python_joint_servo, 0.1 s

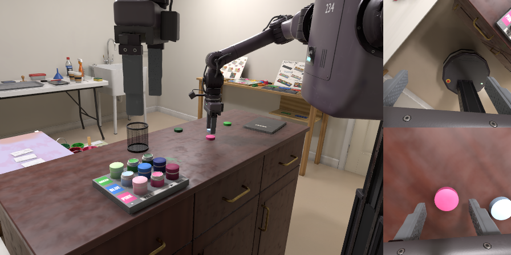R joints 92 89 -118 98 -64 -3 83, 355 -498 48, 1 0 -100, 26 -97 0, 60. L joints -31 138 44 110 -75 37 146, 450 243 342, 0 0 -100, 0 -100 0, 110. Torso joints 846. Base. Camera 355 632 429, 7 -95 -32, -100 -8 3
right.servo_j([1.612, 1.553, -2.060, 1.706, -1.117, -0.057, 1.452])
right.gripper.move(0.060)
left.servo_j([-0.547, 2.417, 0.764, 1.918, -1.313, 0.651, 2.545])
left.gripper.move(0.110)
torso.move(0.846)
base.move(0.000, 0.000, 0.000)

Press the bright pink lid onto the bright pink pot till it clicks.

pass
